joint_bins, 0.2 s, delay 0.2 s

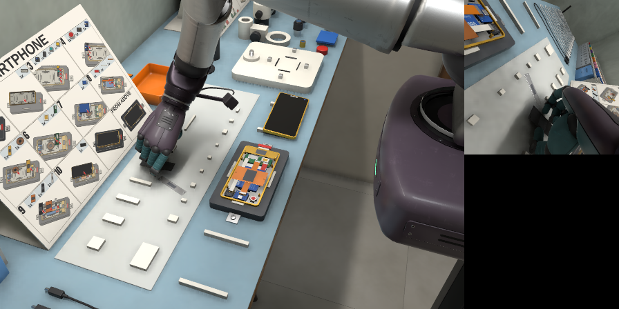R joints 1 80 -32 76 -92 -71 4, 575 -68 4, 31 4 -95, -9 100 1, 14, tips 18 26 107, 17 68 108, 6 43 74, -10 40 66, -21 39 60. Torso joints 855. Camera 189 556 674, 25 -71 -66, -94 -34 1

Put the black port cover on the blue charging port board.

128 128 128 128 128 128 128 24 127 125 127 128 129 127 128 128 128 128 128 128 128 128 128 128
